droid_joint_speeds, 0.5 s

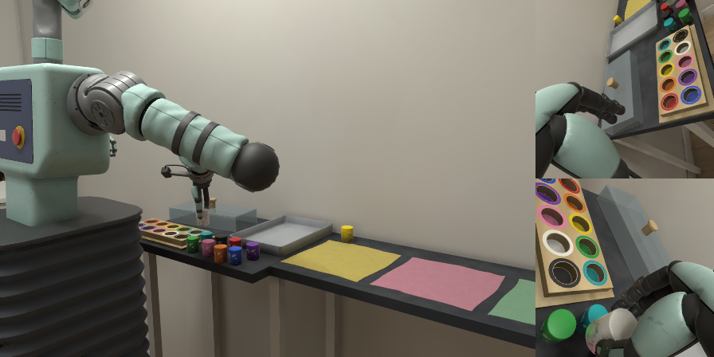R joints 30 65 -50 143 56 -76 62, 321 -148 109, 0 0 -100, 77 64 0, 26, tips 13 19 104, 18 57 106, 3 59 105. L joints 3 48 29 137 133 -127 27, 301 312 233, 0 0 -100, -58 82 0, 81, tips 13 10 103, 18 -89 104, 3 -90 105. Torso joints 286. Base. Camera -512 -1113 429, 74 65 -18, 66 -75 -2

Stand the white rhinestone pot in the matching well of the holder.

[0.36, -0.70, -0.28, -0.22, 0.04, -0.53, 0.24, 0.86, 0.000, 0.000, 0.000, 0.000, 0.000, 0.000, 0.000, 0.000, 0.000, 0.00, 0.00, 0.00, 0.00, 0.00, 0.00, 0.00, 0.00, 0.000, 0.000, 0.000, 0.000, 0.000, 0.000, 0.000, 0.000, 0.000, 0.000, 0.000, 0.000, 0.000]
